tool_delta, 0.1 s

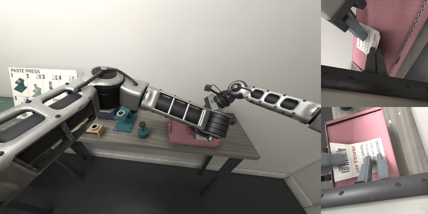R 182 377 394, -61 79 11, 15 -3 99, 13. L 157 364 326, 8 74 67, -8 67 -74, 0. Base. Head 6 39. Camera 473, 0 63 78, 100 0 0

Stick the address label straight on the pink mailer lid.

R502492498500500500499 L500500500500500500499 B500500500
